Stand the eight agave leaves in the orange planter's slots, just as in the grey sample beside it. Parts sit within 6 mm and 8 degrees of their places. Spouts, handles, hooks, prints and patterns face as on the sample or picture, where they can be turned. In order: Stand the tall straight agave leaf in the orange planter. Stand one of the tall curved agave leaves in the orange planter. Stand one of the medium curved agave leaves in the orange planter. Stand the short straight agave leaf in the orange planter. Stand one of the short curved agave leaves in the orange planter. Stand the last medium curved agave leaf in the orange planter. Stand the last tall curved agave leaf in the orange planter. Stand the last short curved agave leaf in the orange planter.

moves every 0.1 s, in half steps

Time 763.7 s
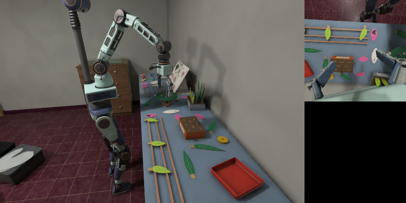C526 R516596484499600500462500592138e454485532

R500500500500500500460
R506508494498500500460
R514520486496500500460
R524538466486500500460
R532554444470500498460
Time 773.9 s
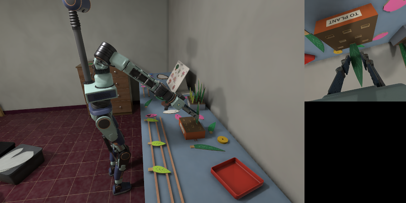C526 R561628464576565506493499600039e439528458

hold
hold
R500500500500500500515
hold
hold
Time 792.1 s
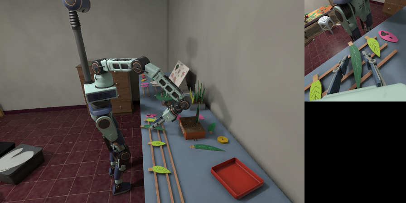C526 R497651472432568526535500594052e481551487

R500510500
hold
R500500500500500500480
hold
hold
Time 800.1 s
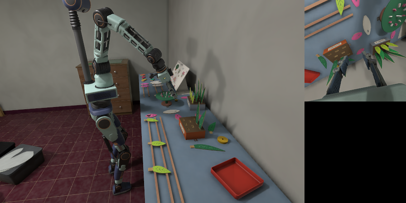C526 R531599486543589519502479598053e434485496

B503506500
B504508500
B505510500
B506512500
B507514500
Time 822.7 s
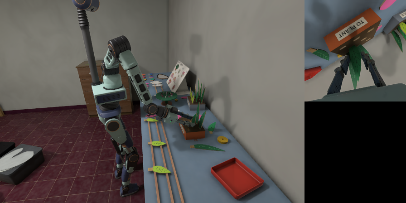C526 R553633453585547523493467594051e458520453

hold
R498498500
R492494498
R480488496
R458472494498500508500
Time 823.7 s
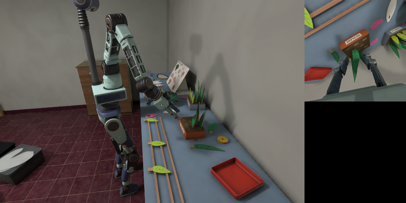C526 R530616451559578521502472596052e454493474

R426450480494496556500
R424456476494494558500
R424472468492494560500
R428490460492496558500
R440518454494496558500
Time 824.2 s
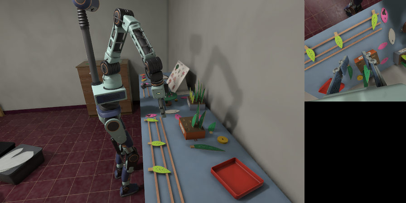C526 R510609442511598517510482598052e462487491

R452546452494496558500
R468570458492496558500
R480582468492496558500
R486590476492494558500
R490594480492494558500
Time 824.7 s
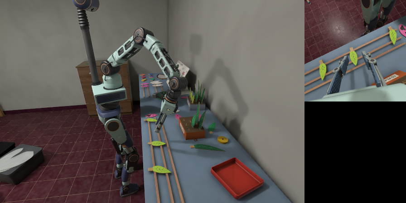C526 R502629433458590511513493599052e488512486

R490588486492496550500
R492580492494496540500
R494558494496498524500
R494540496498500510500
R496518498500500502500
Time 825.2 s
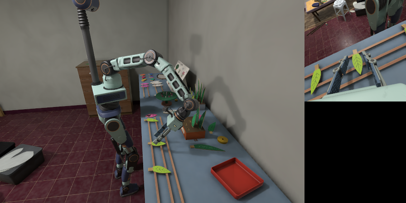C526 R500645431435576508512500599052e500542483

R500506500
hold
hold
hold
hold
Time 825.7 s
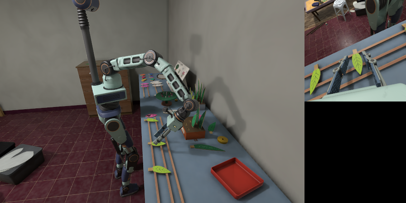C526 R500646431436576508512500599052e500542483

R502506500500498500500
R504510500
R506512502498498498500
R506512502
R504512502
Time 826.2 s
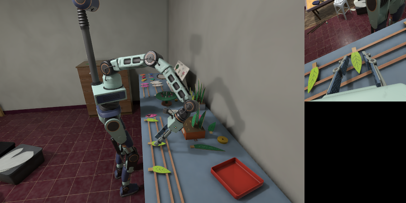C526 R501648431436577506510501599052e501543483

R502514500
R500514498
R500514498
R500508500
hold
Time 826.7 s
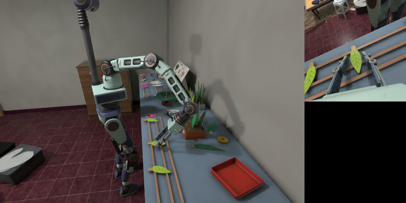C526 R501651431436577506510500599052e501546482

R500500500500500500483
hold
R500500500
hold
hold
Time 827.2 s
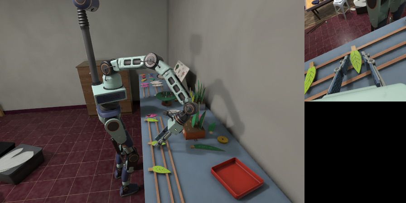C526 R501651431436577506511500599042e501546482

hold
hold
hold
R500500500500500500493
R500500500500500500504
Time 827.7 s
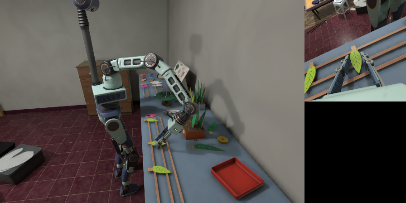C526 R501651431436577506510500599040e501546482

hold
hold
hold
hold
hold
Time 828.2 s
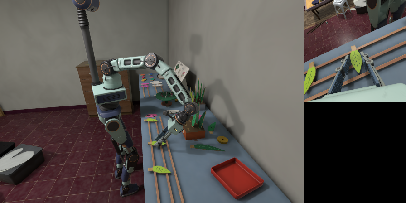C526 R501651431436577506510500599040e501546482

R500490500
R500474502500500498500
R496444510500500490500
R492418520500500478500
R492404530500500462500
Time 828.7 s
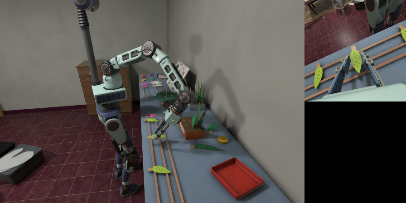C526 R501637434447584506510500599040e498530486

R494402536500502454500
R498404540502502450500
R504406544502502448500
R512410552502502446500
R522418556502502446500
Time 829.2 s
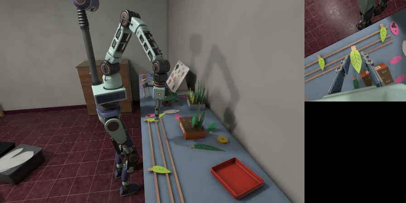C526 R502612446494600506510495599040e470489497

R536430560504498446500
R550444562504494446500
R562460560502492444500
R570478556500492444500
R574496546500492448500
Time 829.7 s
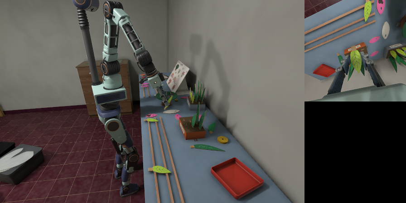C526 R518601463544590507501492600040e446476505

R570512534498492452500
R564524522498494456500
R560536514498496460500
R566554502496494466500
R572572492494494474500
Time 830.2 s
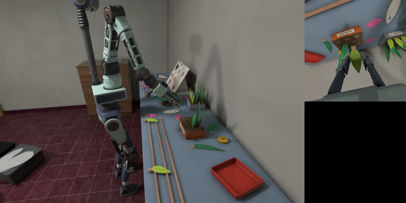C526 R535611467572569508493496600040e451483490

R562582482494496486500
R544580478
R526562480
R514540484
R506518492
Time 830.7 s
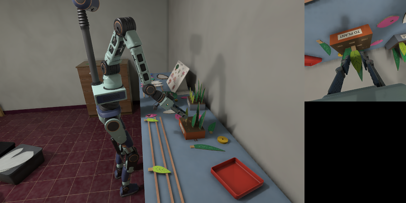C526 R544627462574566508491498600040e464498476

hold
hold
R496510500500502496500
R492520500500504492500
R494520500
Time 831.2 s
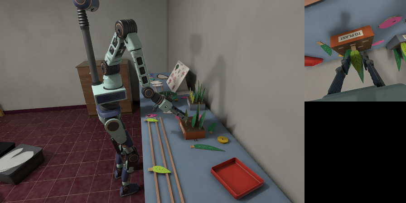C526 R543630462577564506493499600040e466500474

R498516500
R502514500e518510504
R502516500e524512506
R500520500e524514504
R500520500e522516504
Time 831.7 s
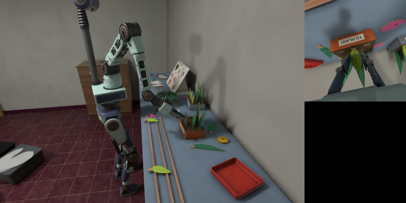C526 R543634462577564506493498600040e471504474

R500518502e520516504
R500514500e518512506
R500508500
hold
hold
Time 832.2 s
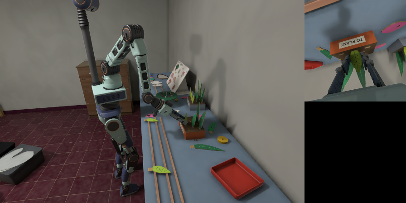C526 R543637462577564506493499600040e474506475

R500502500500500500515
hold
R500500500
hold
R494498500
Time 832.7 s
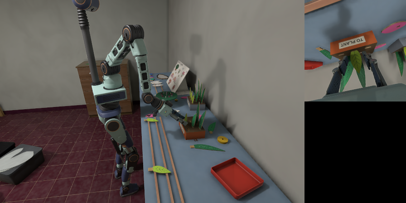C526 R543637462577564506493499600055e475507475

R486496500
R464486502504500506500
R438476508510500516500
R422470526516502530500
R422472548522504542500
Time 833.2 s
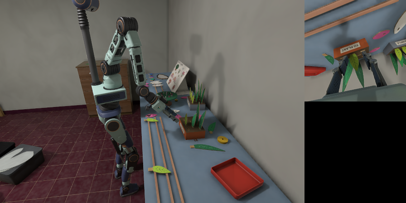C526 R528631467566574512495488599055e467497479

R430480564520506548500
R442490572516508548500
R454496580514508546497
R460502588510510548500
R464508592506512548500
